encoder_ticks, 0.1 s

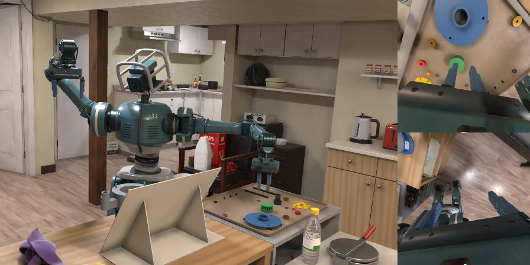R joints -1 134 41 97 -36 112 -144, 297 -292 467, 0 0 -100, 0 -100 0, 110. L joints 98 92 -97 85 -90 91 -26, 359 592 121, 2 -1 -100, -33 -94 0, 28. Torso joints 407. Base. Camera 2036 377 652, -98 -5 -18, -6 100 5
2036,3575,2520,3150,1635,3322,408,110,3168,3093,946,3019,1024,3079,1756,28,407,0,0,2048

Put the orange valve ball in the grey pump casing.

2036,3575,2520,3150,1635,3322,408,110,3145,3105,950,2922,1019,3061,1813,28,407,0,0,2048
